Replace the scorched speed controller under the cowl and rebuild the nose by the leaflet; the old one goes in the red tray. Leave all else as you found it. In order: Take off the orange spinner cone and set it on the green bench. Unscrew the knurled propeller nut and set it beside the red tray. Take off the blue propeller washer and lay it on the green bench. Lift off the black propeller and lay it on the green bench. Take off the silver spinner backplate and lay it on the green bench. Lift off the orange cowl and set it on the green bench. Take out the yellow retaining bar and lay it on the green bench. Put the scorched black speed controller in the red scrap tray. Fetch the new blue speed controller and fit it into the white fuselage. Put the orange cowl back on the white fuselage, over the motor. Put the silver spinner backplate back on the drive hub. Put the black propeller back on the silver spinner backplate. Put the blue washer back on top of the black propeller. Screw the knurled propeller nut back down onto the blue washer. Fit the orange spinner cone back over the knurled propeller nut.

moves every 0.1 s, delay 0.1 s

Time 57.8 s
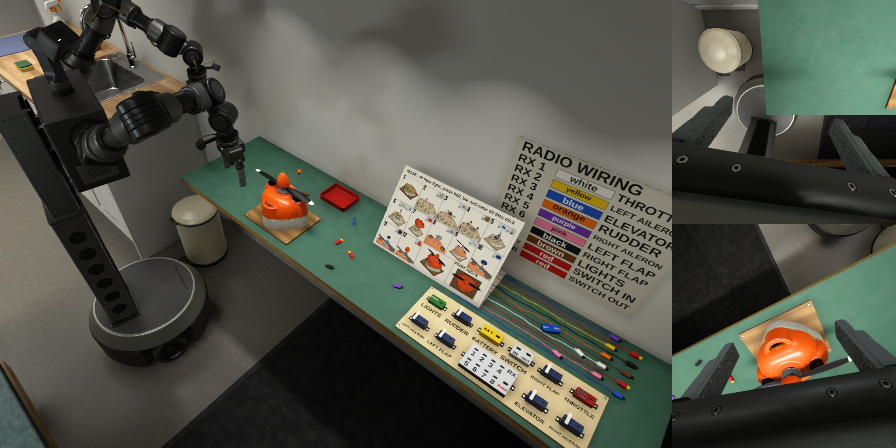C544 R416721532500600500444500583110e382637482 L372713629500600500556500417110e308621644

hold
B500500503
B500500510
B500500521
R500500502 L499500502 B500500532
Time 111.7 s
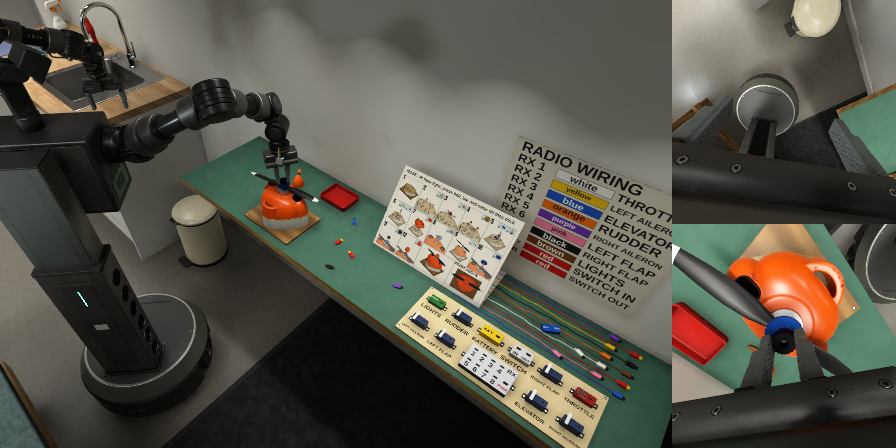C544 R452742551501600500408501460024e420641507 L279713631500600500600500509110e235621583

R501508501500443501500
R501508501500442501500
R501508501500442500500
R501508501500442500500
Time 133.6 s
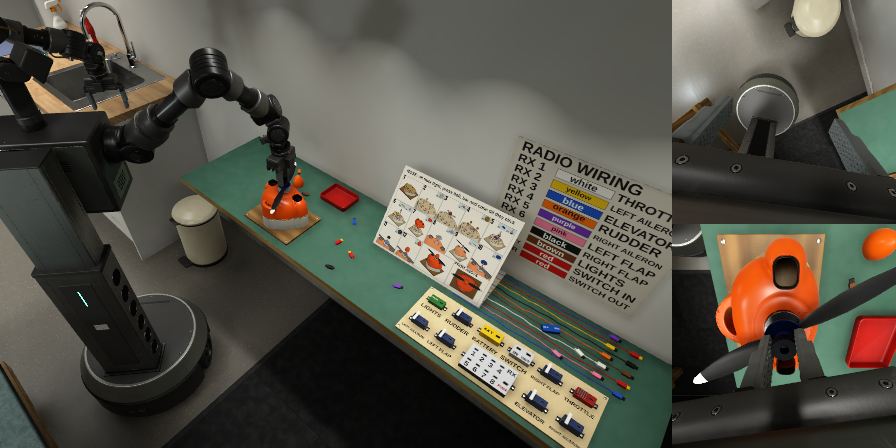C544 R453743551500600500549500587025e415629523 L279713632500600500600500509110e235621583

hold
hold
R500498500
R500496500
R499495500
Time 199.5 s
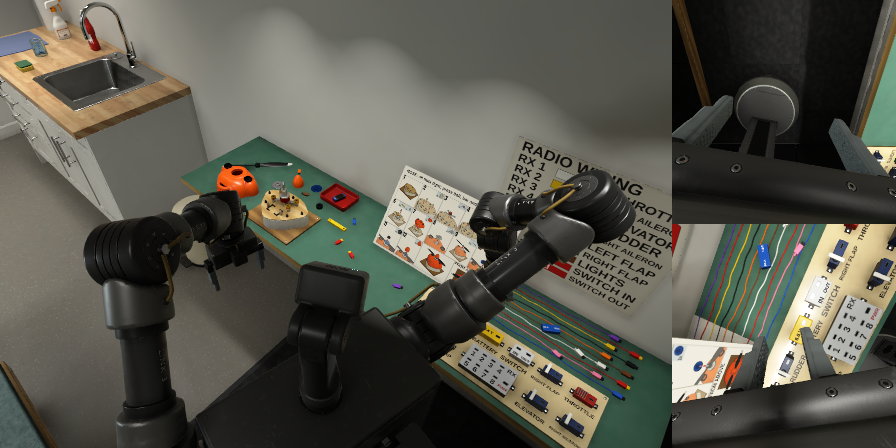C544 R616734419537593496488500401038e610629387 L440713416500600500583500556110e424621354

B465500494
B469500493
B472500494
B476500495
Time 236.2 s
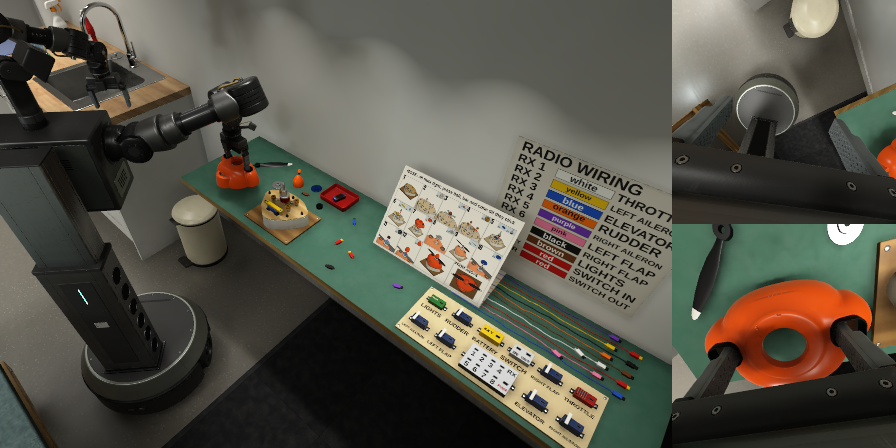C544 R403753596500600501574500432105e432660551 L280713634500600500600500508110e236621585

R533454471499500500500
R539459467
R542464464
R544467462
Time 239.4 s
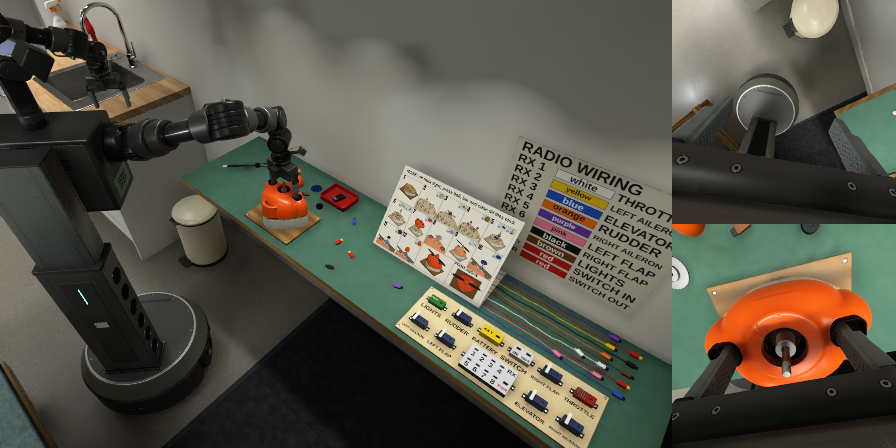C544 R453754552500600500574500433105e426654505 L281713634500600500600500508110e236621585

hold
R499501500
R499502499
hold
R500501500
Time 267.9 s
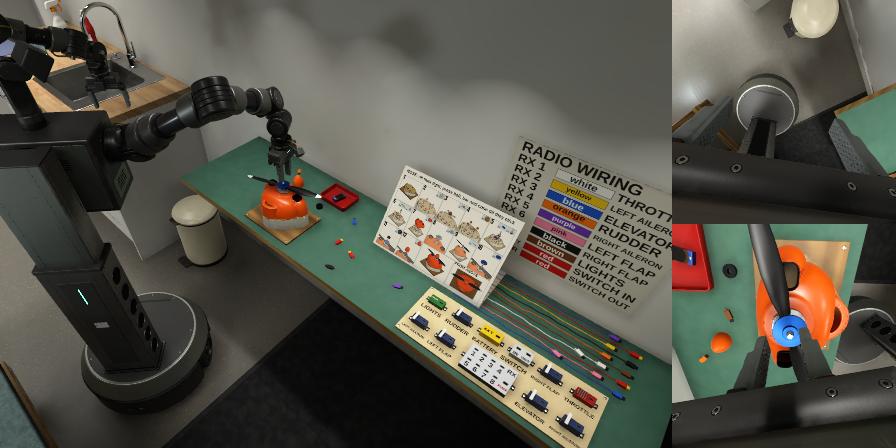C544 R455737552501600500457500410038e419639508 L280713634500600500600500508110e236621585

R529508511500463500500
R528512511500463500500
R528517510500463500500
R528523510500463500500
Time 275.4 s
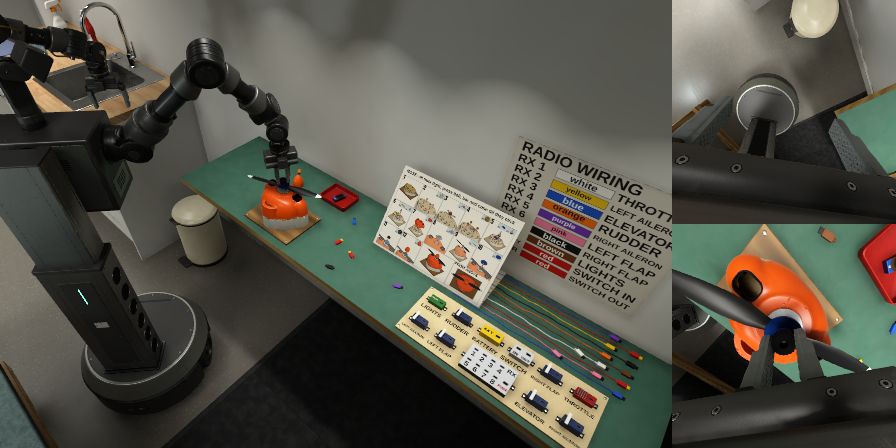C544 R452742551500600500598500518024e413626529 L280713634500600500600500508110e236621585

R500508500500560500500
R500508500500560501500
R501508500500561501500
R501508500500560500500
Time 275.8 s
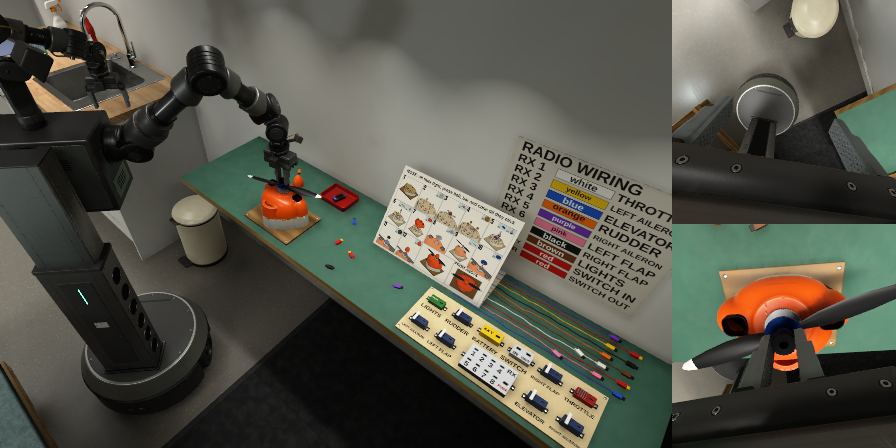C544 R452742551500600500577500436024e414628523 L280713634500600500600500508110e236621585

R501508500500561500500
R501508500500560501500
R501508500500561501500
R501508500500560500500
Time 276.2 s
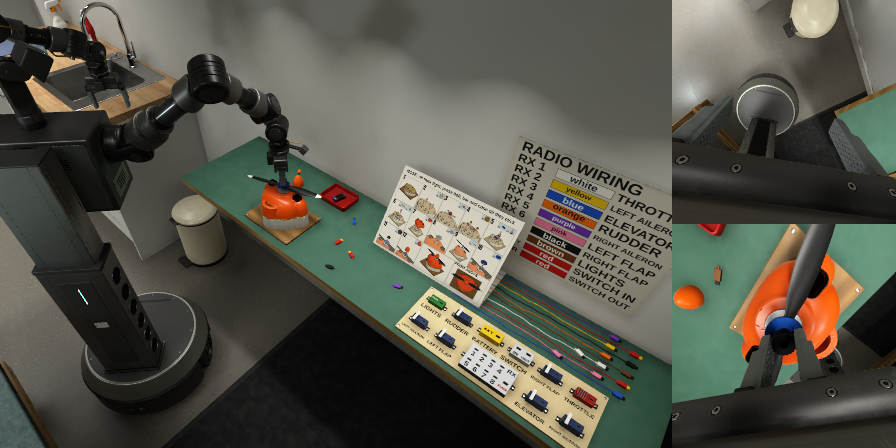C544 R452742551500600500501500400024e416631517 L280713634500600500600500508110e236621585

R501508500500561500500
R501508500500560501500
R501508500500560501500
R501508499500561501500
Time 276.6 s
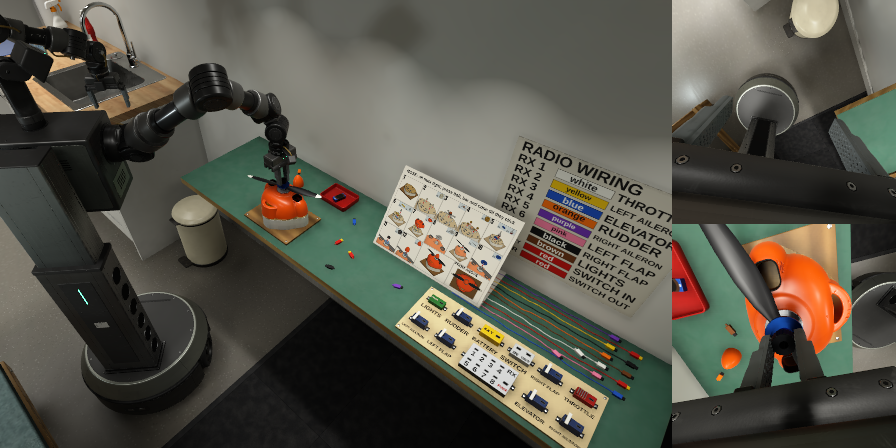C544 R452742551501600500425501434024e417635513 L280713634500600500600500508110e236621585

R501508499500561500500
R501508499500561500500
R500508499500561500500
R500508499500560501500
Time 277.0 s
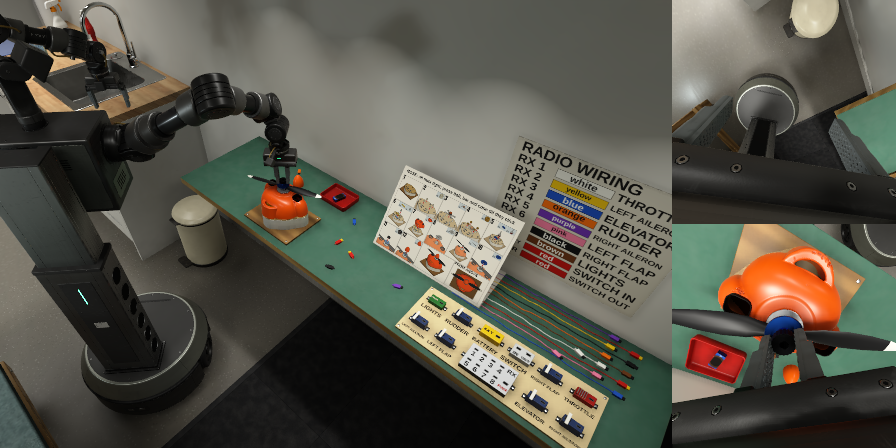C544 R452742551501600500401501516024e419639509 L280713634500600500600500508110e236621585

R500505500500554501500
R500503500500545501500
R500500500500527500500
R500498499500511500512
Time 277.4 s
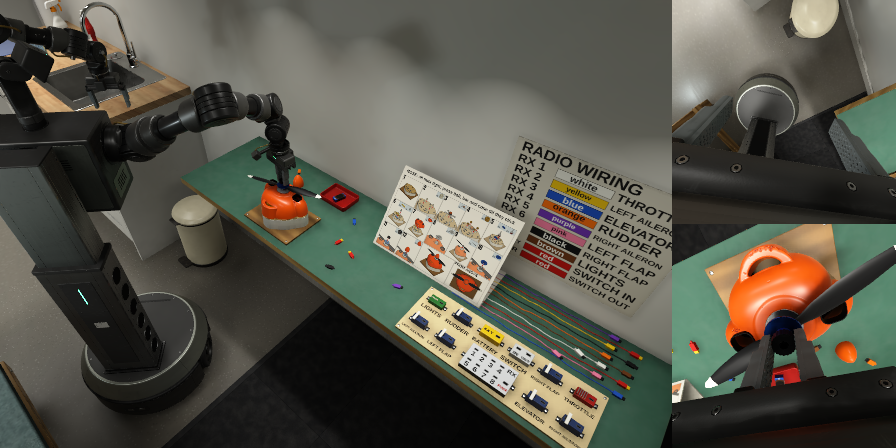C544 R452742551500600500441500581024e420643506 L280713634500600500600500508110e236621585

hold
R499498500
hold
R500499500500497500500
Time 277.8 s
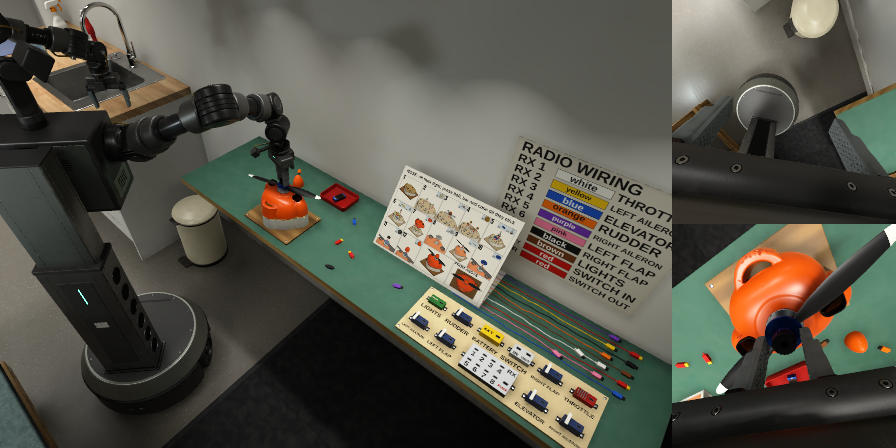C544 R452742551500600500449500586036e420643505 L281713634500600500600500508110e236621585

R500500500500482500500
R500500500500465500500
R500500500500452500500
R500499500500445500500
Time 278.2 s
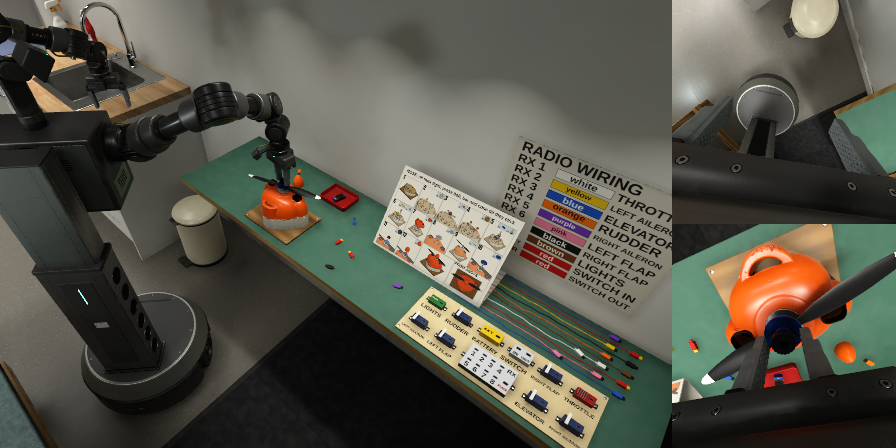C544 R452742551500600500429500570036e420642506 L281713634500600500600500508110e236621585

R499499499500441500500
R499500500500441500500e495487510
R500500500500441500500
R500499500500441500500
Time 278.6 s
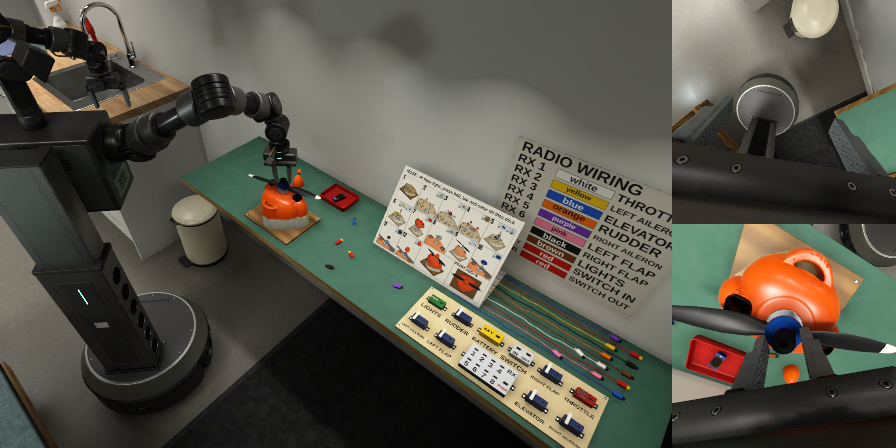C544 R452742551500600500400500495036e418638509 L281713634500600500600500508110e236621585

R500499500500440500500
R500500500500442500500
R500500499500442500500
R500499500500441500500
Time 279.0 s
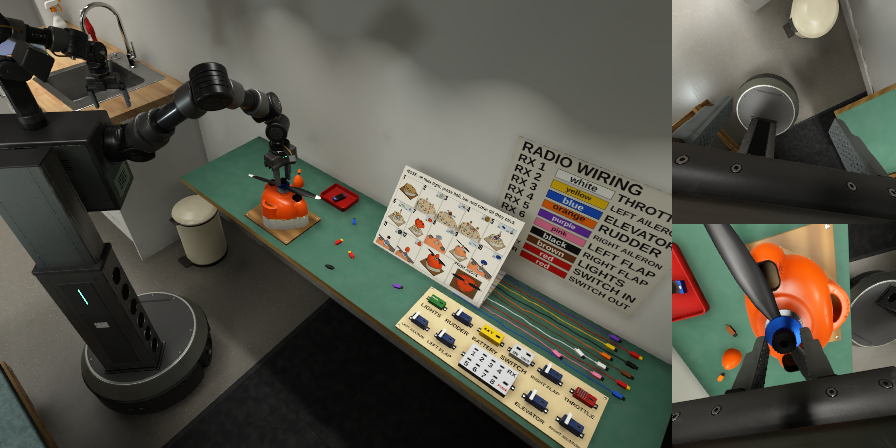C544 R452742551500600500439500421036e417633514 L281713634500600500600500508110e236621585

R499499500500441500500
R499500500500441500500
R500500499501441500500
R500499500501441500500
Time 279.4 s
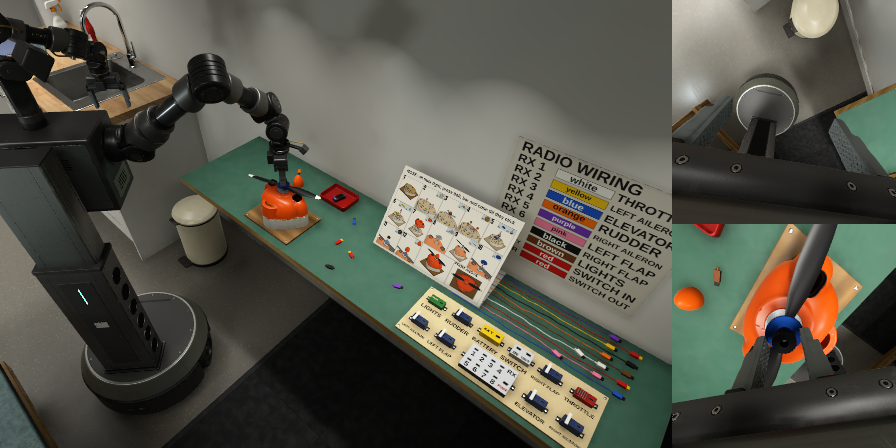C544 R452742551500600500520500402036e415630519 L281713634500600500600500508110e236621585

R500499500500442500500
R499500499500442500500
R499500500500442500500
R500499500500441500500
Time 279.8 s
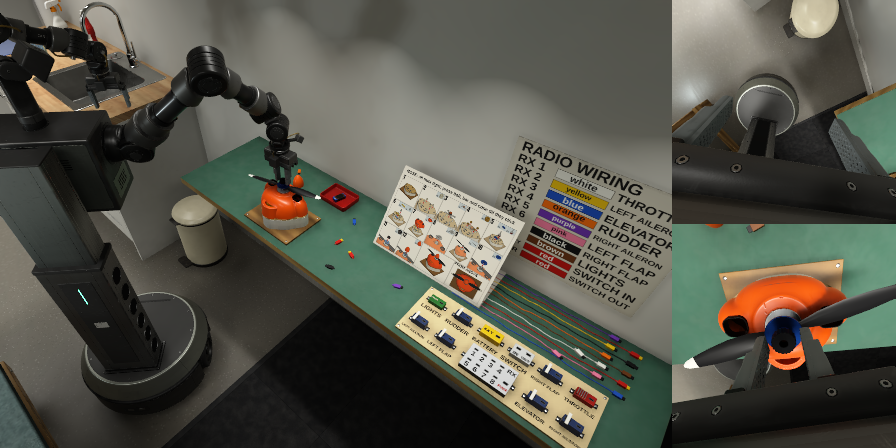C544 R452741551500600500587500451036e413627523 L281713634500600500600500508110e236621585

R500499500500440500500
R500500499500441500500
R500500499500441500500
R500499500500441500500
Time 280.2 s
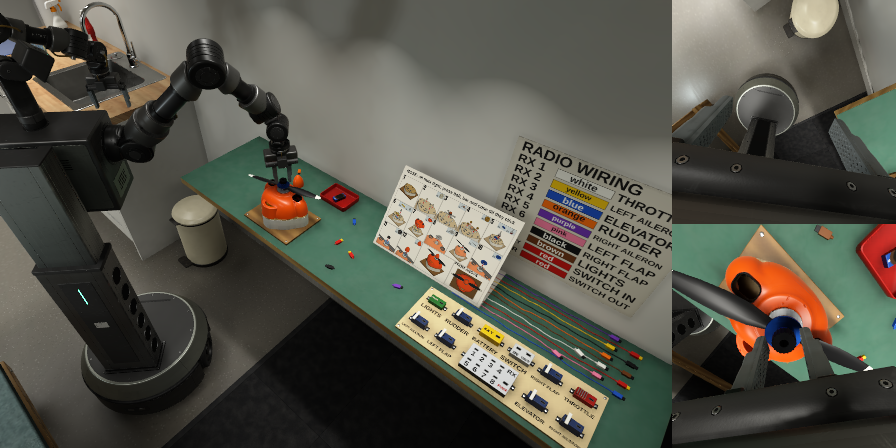C544 R452741551500600500594500534036e412625529 L281713634500600500600500508110e236621585

R500499500500447500500
R499500500500456500464
R499500500500473500500
hold
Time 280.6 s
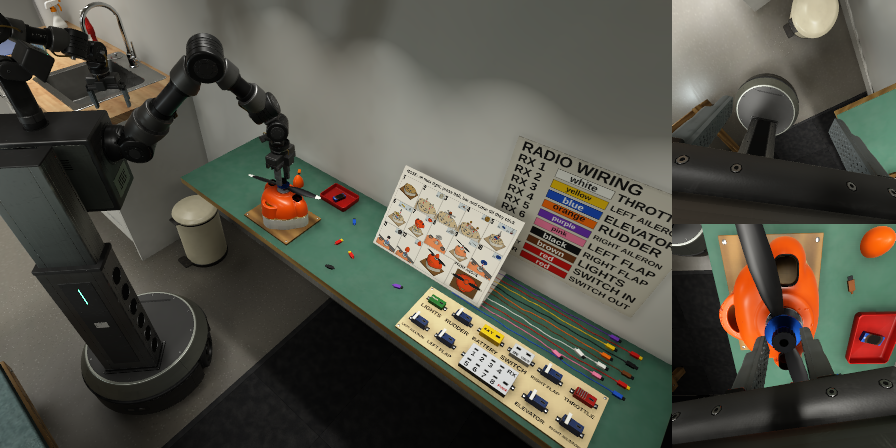C544 R452741551500600500540500592026e410623535 L281713634500600500600500508110e236621585

R500499500500498500500
hold
hold
R500503500
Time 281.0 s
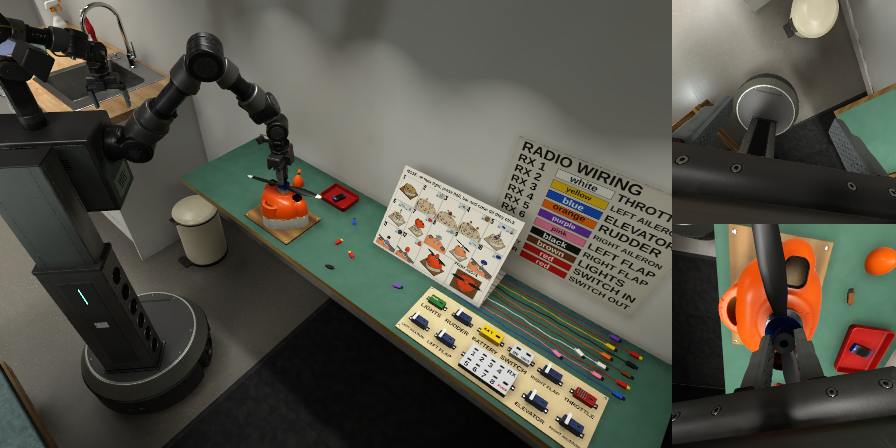C544 R452741551500600500536500593024e410623535 L281713634500600500600500508110e236621585

R500507500500502500500
R500510500500509500500
R500513500500519501500
R500512500500537501500
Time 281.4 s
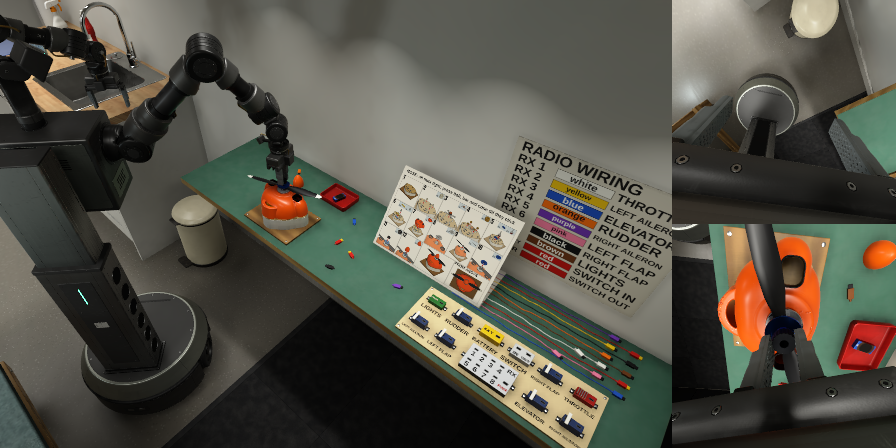C544 R452741551501600500544500590024e411623535 L280713634500600500600500508110e236621585

R500511500500552501500
R500510500500560501500
R500509499500562501500
R500509499500562501500
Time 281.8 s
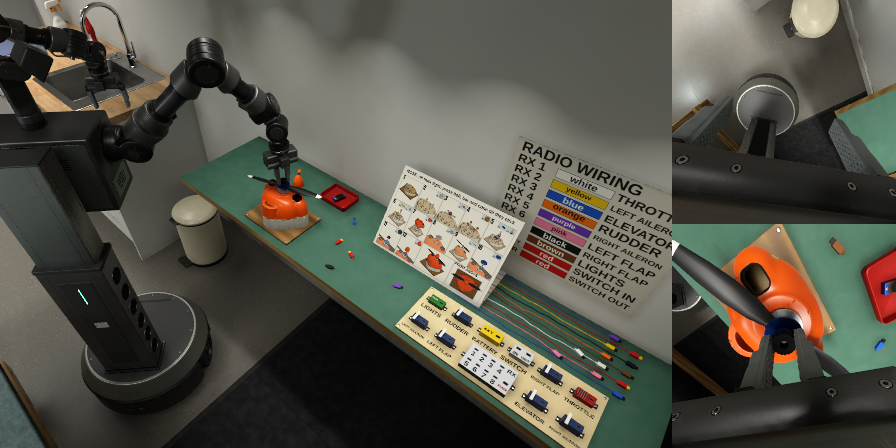C544 R452742551501600500593499537024e412625530 L280713634500600500600500508110e236621586

R500509500500563501500
R500509500500561501500e506509489
R500509500500561500500
R499509500500562500500
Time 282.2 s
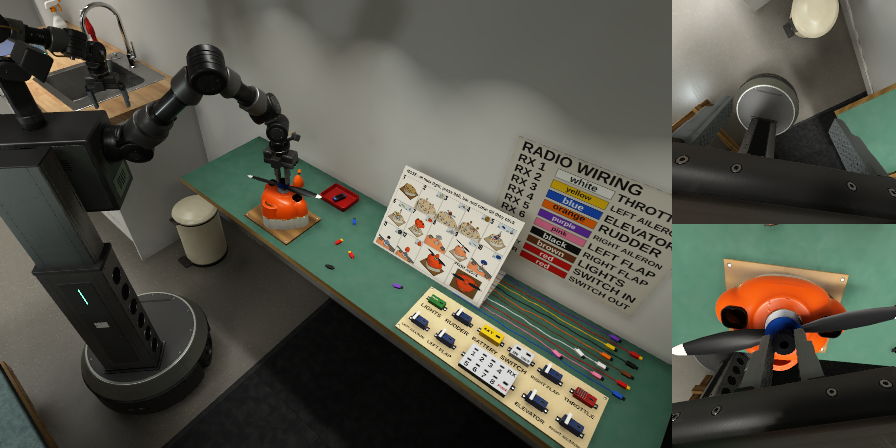C544 R452742551501600500581500442024e414628523 L280713634500600500600500508110e236621585

R499509500500562501500
R499509500500562501500
R499509500500562501500
R499509500500562501500
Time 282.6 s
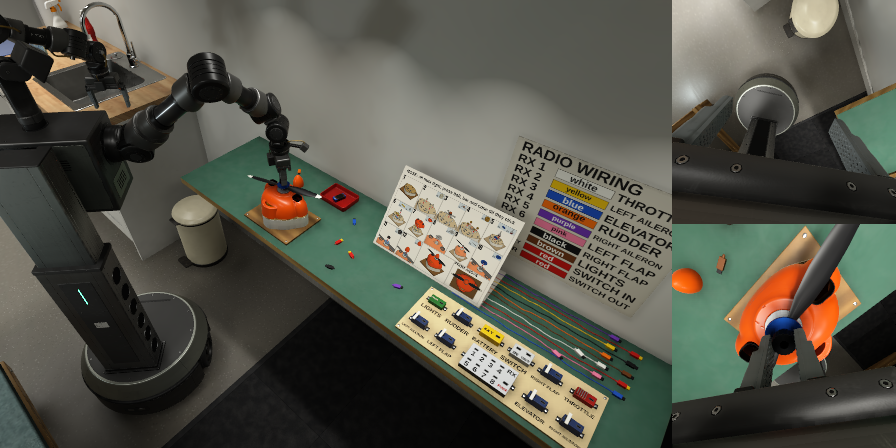C544 R453742551501600500517500401024e415630519 L280713634500600500600500508110e236621585

R499509500500562501500
R499509500500562501500
R500509500500561501500
R500509500500561501500
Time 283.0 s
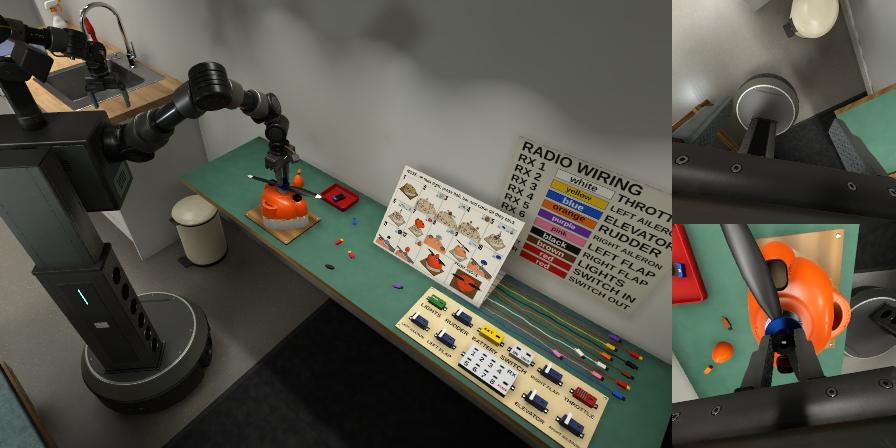C544 R452742551501600500434501425024e417634514 L280713634500600500600500508110e236621585

R500509500500562501500
R500509501500562501500
R500509501500561501500
R500509501500561500500
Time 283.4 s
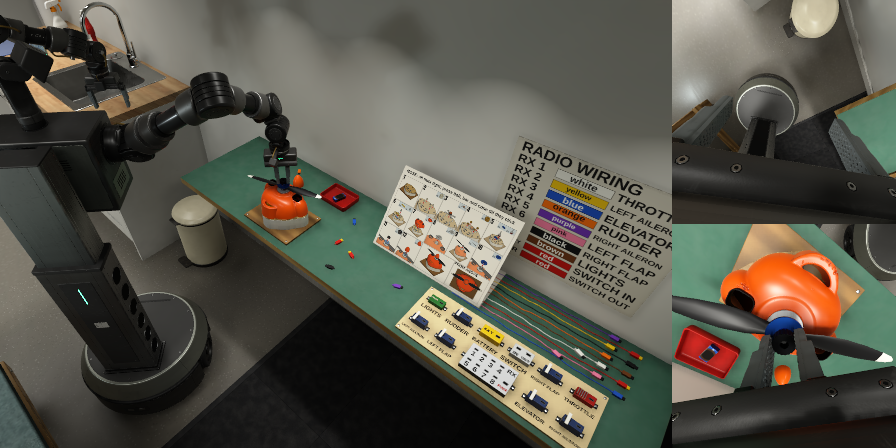C544 R452742551501600500400501504024e418638510 L280713634500600500600500508110e236621585

R500509501500560500500
R500507500500556501500
R500504500500547501500
R500502500500528500500
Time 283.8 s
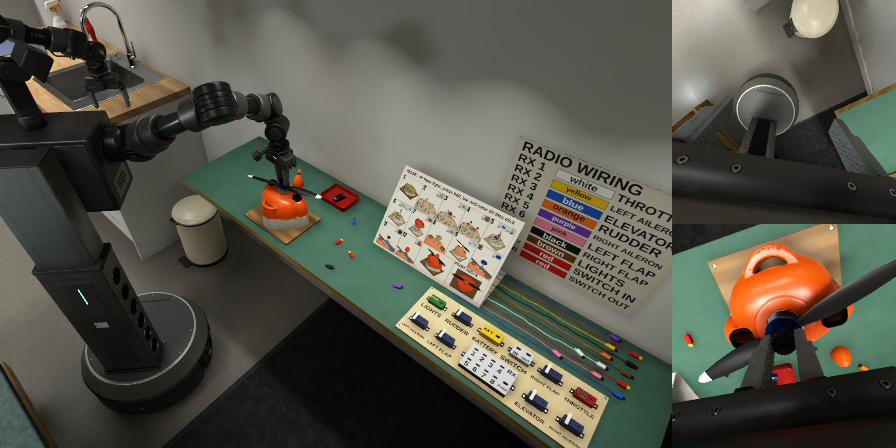C544 R452742551500600500440500580024e420643506 L280713634500600500600500508110e236621585

R500499500500511500512
hold
hold
hold
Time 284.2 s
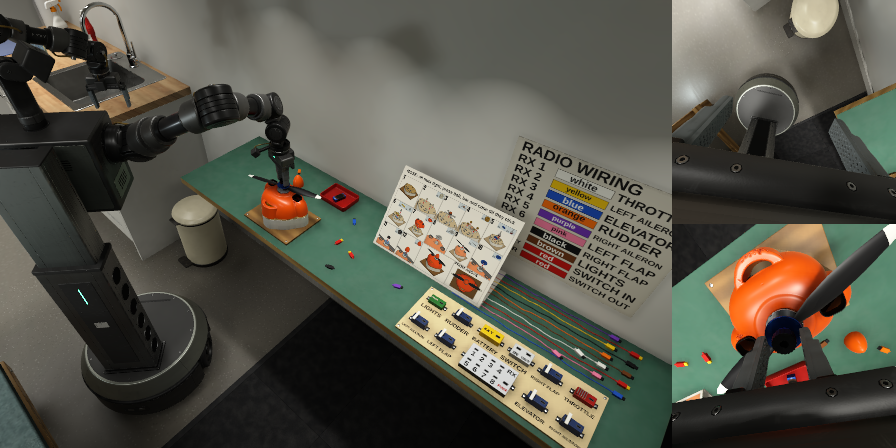C544 R452742551500600500448500586036e420643505 L281713634500600500600500508110e236621585

R499499500500497500500
R499500500500482500500
R500500500500465500500
R500500500500452500500
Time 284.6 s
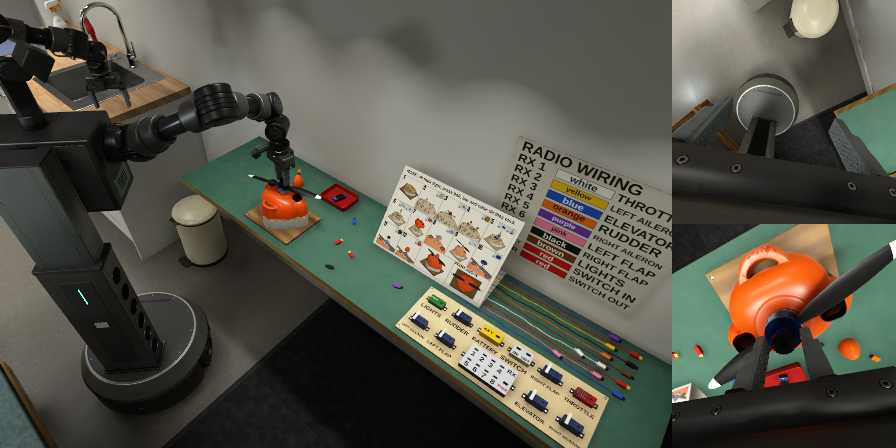C544 R452742551500600500434500575036e420643506 L281713634500600500600500508110e236621585

R500500500500445500500e495488508
R499500499500442500500
R499499499500441500500
R500499500500441500500
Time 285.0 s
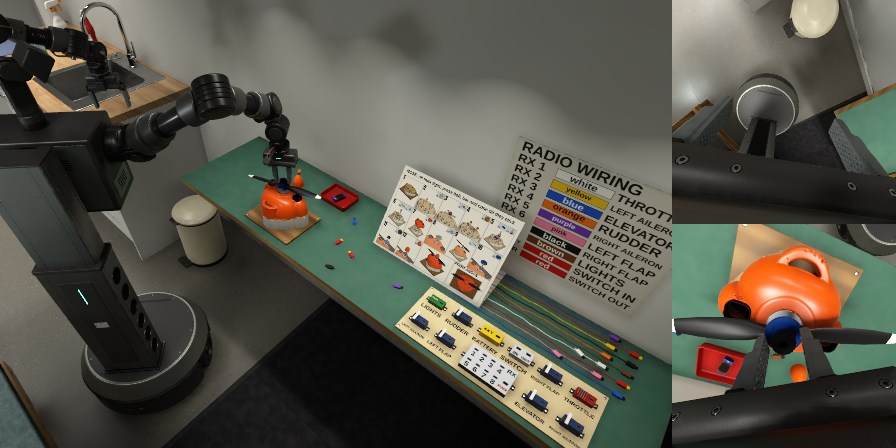C544 R452742551500600500400500495036e418638510 L281713634500600500600500508110e236621585

R500500500500441500500
R500500500500441500500
R500499500500442500500
R500499500500442500500
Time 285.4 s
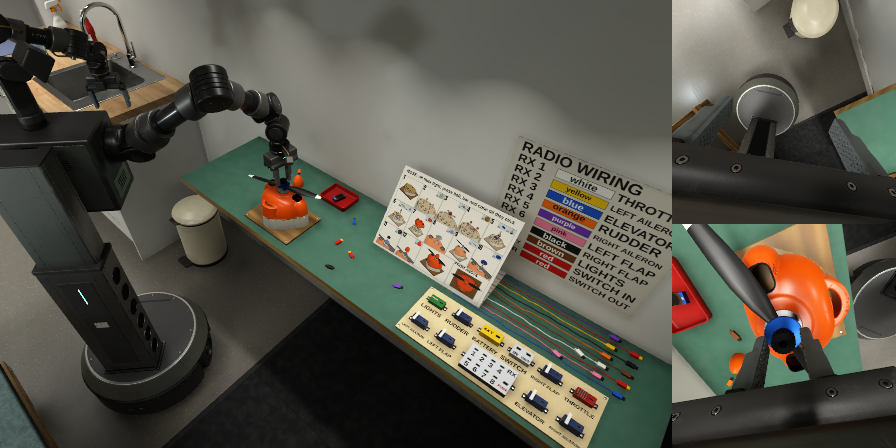C544 R452742551500600500431500428036e417635512 L281713634500600500600500508110e236621585

R499499500500440500500
R499500500500440500500
R500500500500441500500
R500500500500442500500
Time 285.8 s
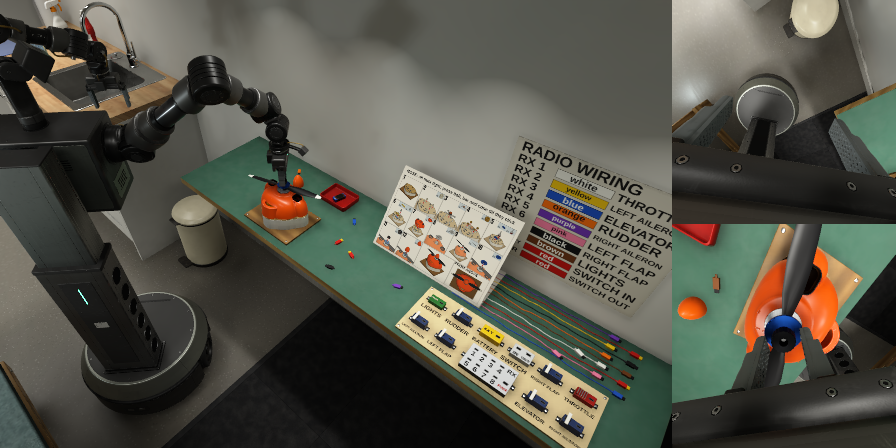C544 R452742551500600500510500400036e415631517 L281713634500600500600500508110e236621585

R500499500501442500500
R500499500501440500500
R499499499500440500500
R499500499500441500500
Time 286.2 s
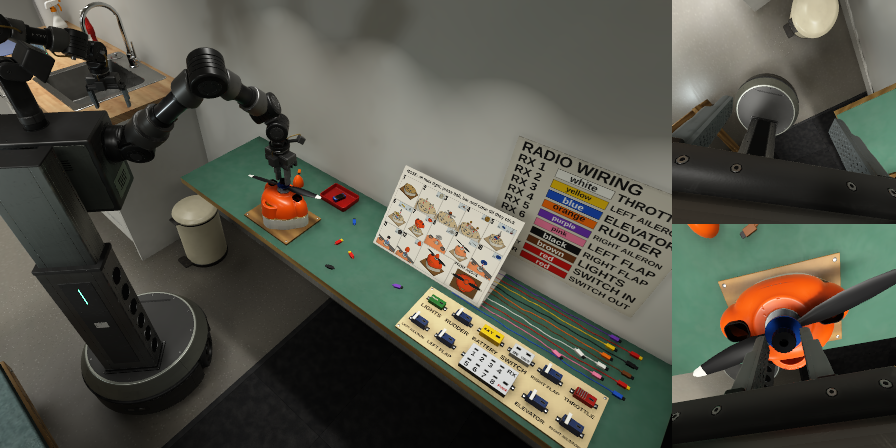C544 R452741551500600500582500443036e414628521 L281713634500600500600500508110e236621585

R500500500500442500500e496493517
R500500500500442500500
R500499500500442500500
R500499500500441500500
